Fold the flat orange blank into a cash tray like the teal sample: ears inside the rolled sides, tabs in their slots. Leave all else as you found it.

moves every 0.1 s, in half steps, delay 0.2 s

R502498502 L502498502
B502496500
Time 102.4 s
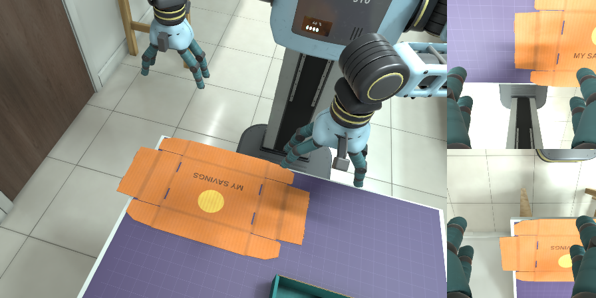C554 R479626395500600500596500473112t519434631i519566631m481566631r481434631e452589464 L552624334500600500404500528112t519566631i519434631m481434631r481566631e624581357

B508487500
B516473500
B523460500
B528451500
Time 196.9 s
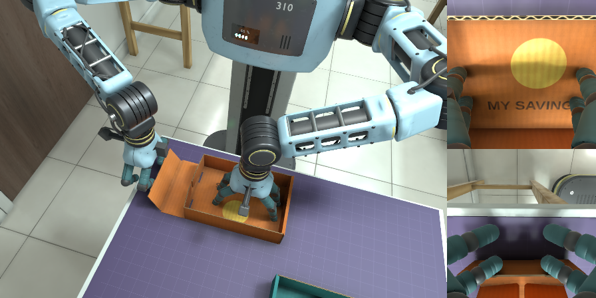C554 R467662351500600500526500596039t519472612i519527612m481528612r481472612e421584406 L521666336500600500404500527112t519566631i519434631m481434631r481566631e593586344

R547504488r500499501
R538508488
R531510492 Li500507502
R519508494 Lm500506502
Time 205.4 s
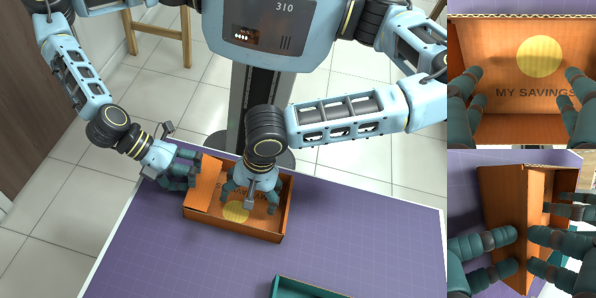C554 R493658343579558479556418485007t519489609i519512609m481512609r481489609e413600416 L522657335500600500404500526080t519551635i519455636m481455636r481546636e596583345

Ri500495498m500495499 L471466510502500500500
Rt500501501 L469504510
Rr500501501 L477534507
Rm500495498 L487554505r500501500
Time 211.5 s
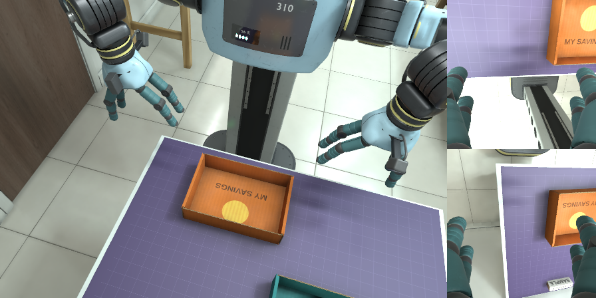C554 R467624363520598494594479474112t519434631i519566631m481566631r481434631e414571430 L568624336486599504405486526112t519566631i519435631m481435631r481566631e642584370

hold
hold
hold
hold
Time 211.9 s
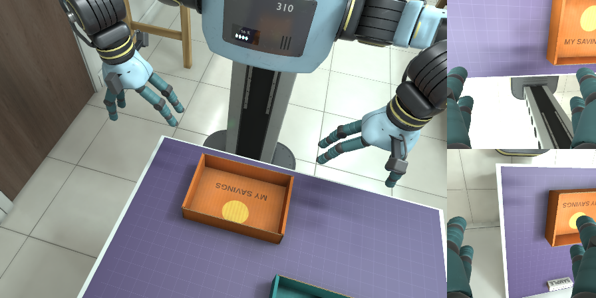C554 R467624363520598494594479474112t519434631i519566631m481566631r481434631e414571430 L568624336486599504405486526112t519566631i519435631m481435631r481566631e642584370

done
